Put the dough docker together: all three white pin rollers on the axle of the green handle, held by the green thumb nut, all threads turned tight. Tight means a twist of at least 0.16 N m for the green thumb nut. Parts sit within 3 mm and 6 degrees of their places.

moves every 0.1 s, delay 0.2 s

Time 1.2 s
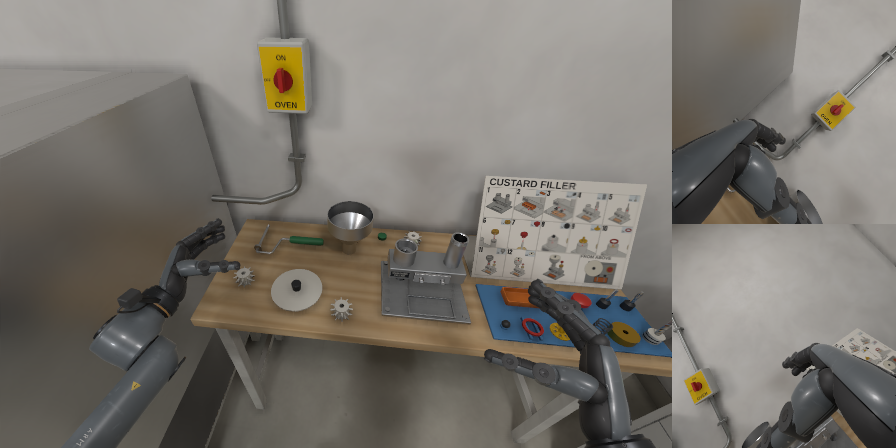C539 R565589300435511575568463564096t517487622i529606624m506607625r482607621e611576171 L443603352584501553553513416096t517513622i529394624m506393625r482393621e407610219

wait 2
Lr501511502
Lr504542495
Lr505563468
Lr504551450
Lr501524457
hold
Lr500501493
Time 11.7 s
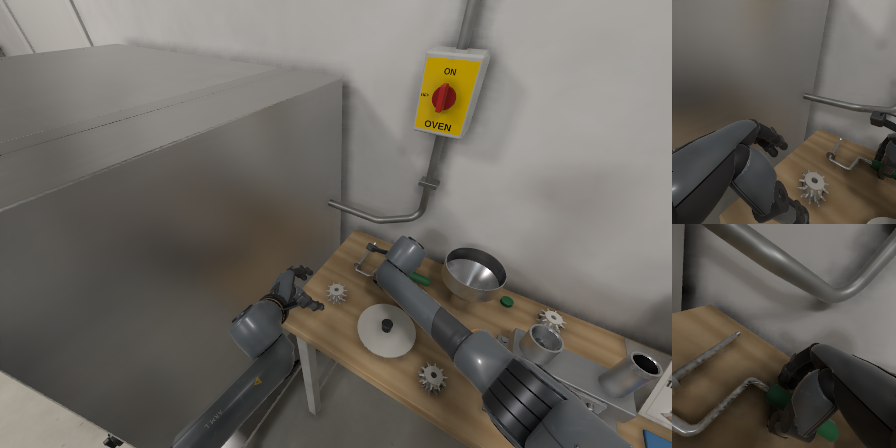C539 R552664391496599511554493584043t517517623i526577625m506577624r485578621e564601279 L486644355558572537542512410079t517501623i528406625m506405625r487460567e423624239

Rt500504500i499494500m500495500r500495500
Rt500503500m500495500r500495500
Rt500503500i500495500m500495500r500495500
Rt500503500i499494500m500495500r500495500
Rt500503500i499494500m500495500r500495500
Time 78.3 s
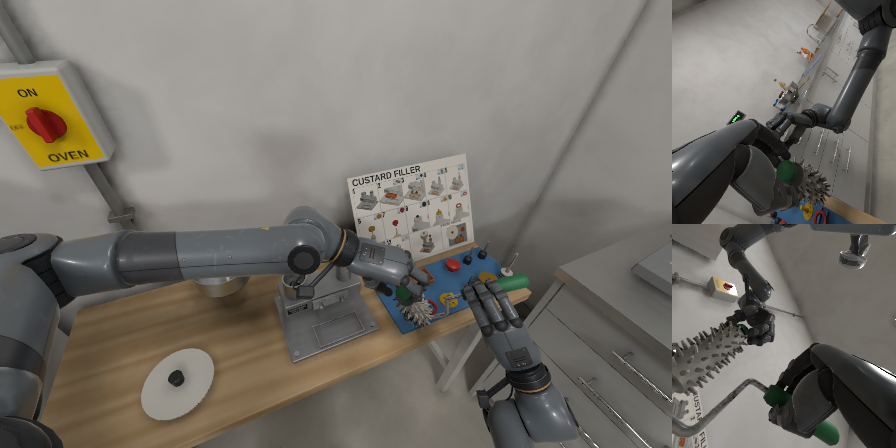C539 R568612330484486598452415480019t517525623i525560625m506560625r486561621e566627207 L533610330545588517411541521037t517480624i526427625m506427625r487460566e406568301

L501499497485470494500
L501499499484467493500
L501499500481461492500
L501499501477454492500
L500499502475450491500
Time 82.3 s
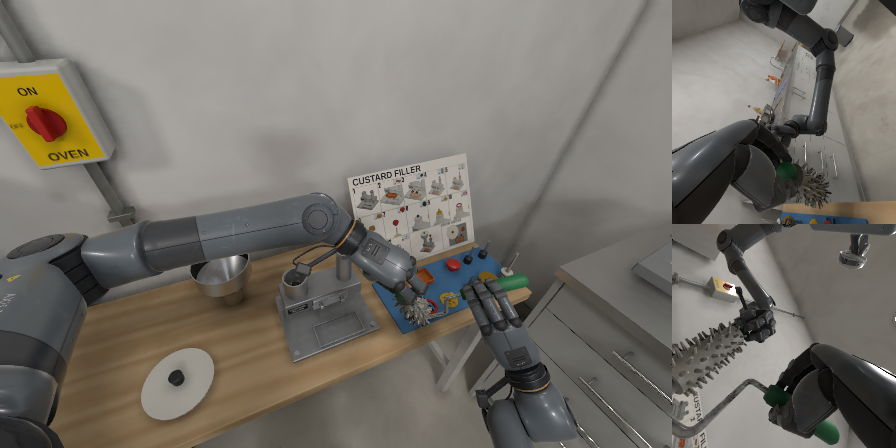C539 R568611330484486598452415480019t517525623i525560625m506560625r486561621e566627207 L533610329546587516439518577020t517471623i525434624m506435624r487458557e417571308

L500499500525549509500
L499499500521539508500t501482495i499510498m500509497
L499499499511520505500t500498500i500501500m500501500
Lt500501500i500499500m500499500
Lt500501500i500498500m500498500
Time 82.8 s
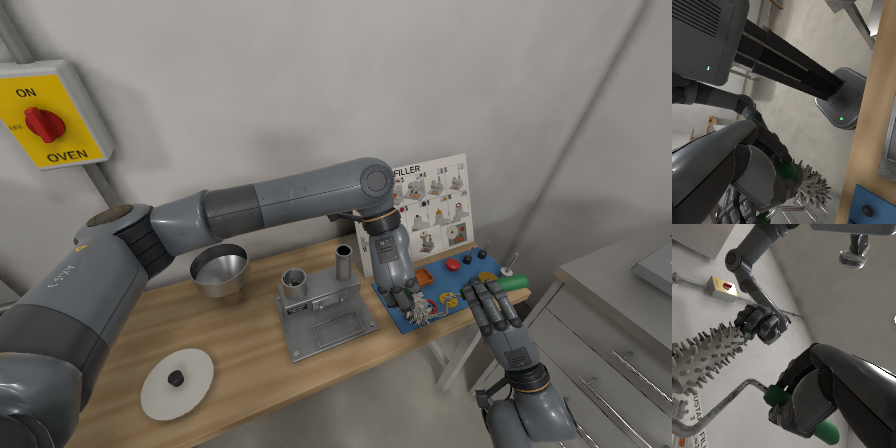C539 R568612330484486598452415480019t517525623i525560625m506560625r486561621e565627207 L533610330546587515506480598022t517473623i525434625m506435625r487458557e433566316

L499500499495490498500t500501499i500498499m500498499
L499500499486472495500t501501500i500497500m500498500
L499501499478458493500t501506500i501494500m500494500r500501503e466513486
L498501499475452491500t500506500i500496500m500494500r500501505
L498500498474451491500t500504500m500496500r500501505
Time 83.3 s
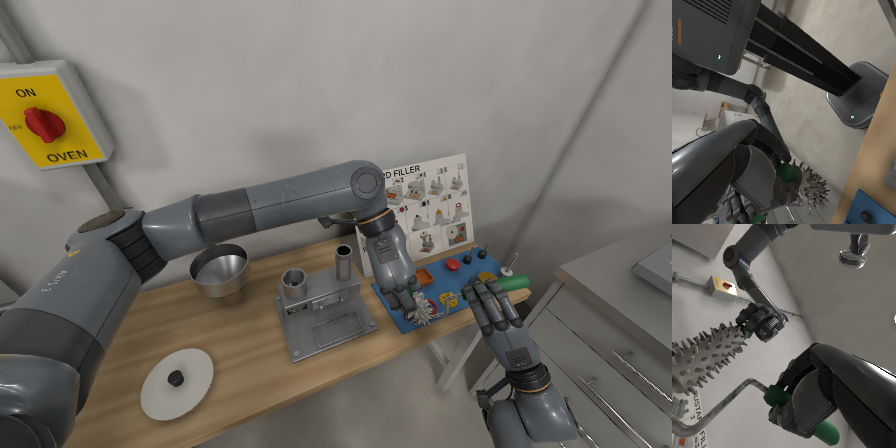C539 R568612330484486598452414480019t517525623i525560625m506560625r486561621e566627207 L533610330545588516471498596030t517476623i526429625m506430625r487458558e426569313

L499500498474451491500i500499500m500499500r500501506e459503477
L501500498477455491500r500501505
L501499498482464492500
L500499498485471494500
L500500498486475495500
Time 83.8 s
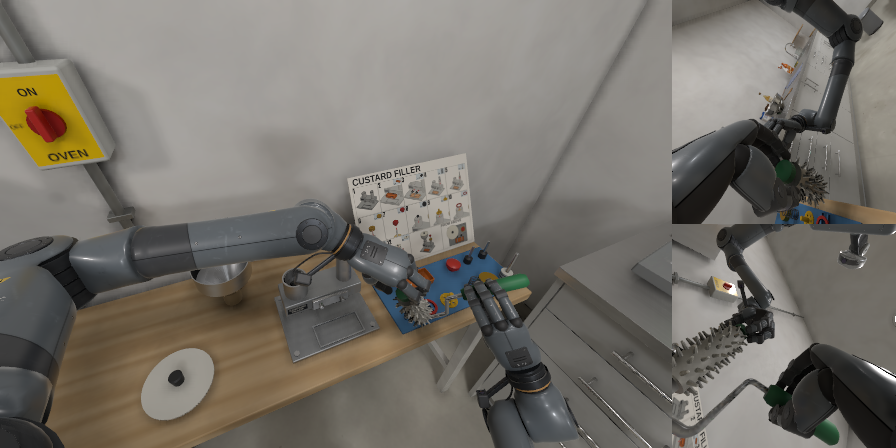C539 R568611330484486598452415480019t517525623i525560625m506560625r486561621e566627207 L533610329545588516417535543038t517480623i526427624m506426625r487460566e410571304

L502499497486475494500e492534481
L502499497486473494500
L500499499485471494500
L501499499484467494500
Rm500490496r499496498 L501500500480460493500
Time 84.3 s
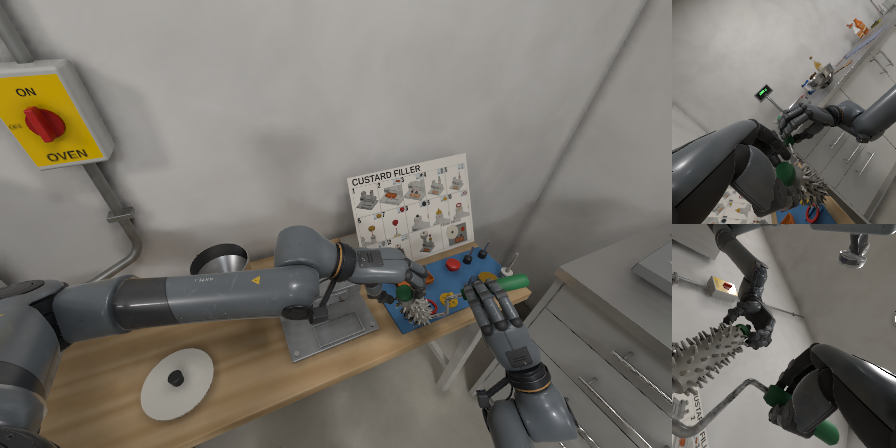C539 R568611330484486598452415480019t517525623i525560625m506560625r486561621e566627207 L533610328546588515414548482038t517480623i526426625m506426625r487460566e405588291

Rr499496498 L501499501476453492500
Rr499496499 L500499502475450492500
Rr499497499 L500499501475450492500
Rr499496499 L501500501475451492500
Rr499496498 L501500500478458493500e557513492
